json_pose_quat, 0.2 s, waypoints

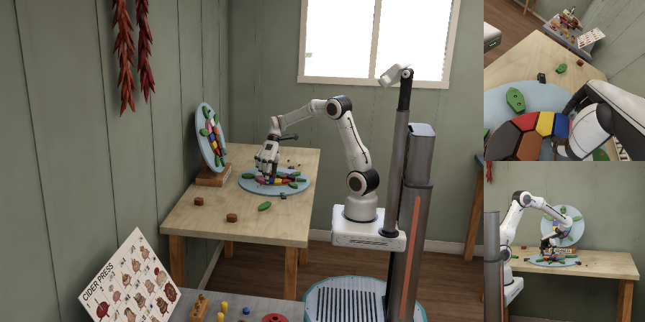R 515 -187 40, 0 1 -100, 26 97 1, 33, tips 22 29 176, 22 103 178, 9 64 89, -15 61 80, -31 59 72. Base. Camera 212 2207 1032, 17 -92 -35, -98 -19 1
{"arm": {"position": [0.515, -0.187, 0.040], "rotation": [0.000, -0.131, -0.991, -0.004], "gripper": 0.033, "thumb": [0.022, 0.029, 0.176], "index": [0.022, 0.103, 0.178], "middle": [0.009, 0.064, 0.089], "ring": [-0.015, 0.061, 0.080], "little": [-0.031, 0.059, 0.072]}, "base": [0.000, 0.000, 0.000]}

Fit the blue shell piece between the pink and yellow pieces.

{"arm": {"position": [0.515, -0.187, 0.038], "rotation": [-0.001, -0.135, -0.991, -0.004], "gripper": 0.034, "thumb": [0.022, 0.028, 0.176], "index": [0.022, 0.104, 0.178], "middle": [0.009, 0.063, 0.090], "ring": [-0.015, 0.061, 0.079], "little": [-0.030, 0.059, 0.072]}}
